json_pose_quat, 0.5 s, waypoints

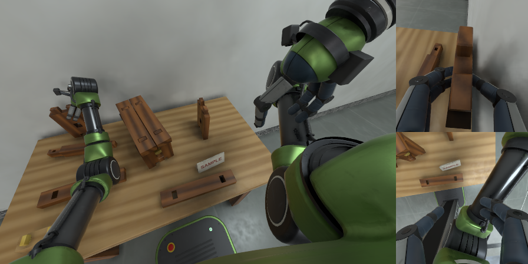R 234 -245 1190, 4 0 -100, -8 -100 0, 66, tips 0 -42 145, 12 41 147, -12 41 147. L 780 375 904, 0 68 -73, 100 0 0, 20, tips 0 18 143, 12 -19 146, -12 -18 145. Base. Camera 106 -27 1384, 59 -22 -78, -35 -94 0
{"right": {"position": [0.234, -0.245, 1.190], "rotation": [0.001, 0.999, -0.038, 0.019], "gripper": 0.066, "thumb": [0.000, -0.042, 0.145], "index": [0.012, 0.041, 0.147], "middle": [-0.012, 0.041, 0.147]}, "left": {"position": [0.780, 0.375, 0.904], "rotation": [0.260, -0.660, -0.656, -0.259], "gripper": 0.020, "thumb": [0.000, 0.018, 0.143], "index": [0.012, -0.019, 0.146], "middle": [-0.012, -0.018, 0.145]}, "base": [0.000, 0.000, 0.000]}

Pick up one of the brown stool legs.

{"right": {"rotation": [0.002, 0.999, -0.038, 0.020], "thumb": [0.000, -0.043, 0.145]}, "left": {"position": [0.751, 0.362, 0.941], "rotation": [0.256, -0.665, -0.652, -0.261], "gripper": 0.005, "thumb": [0.000, -0.003, 0.134], "index": [0.012, 0.000, 0.139], "middle": [-0.012, -0.001, 0.139]}, "base": [0.000, 0.000, -0.001]}
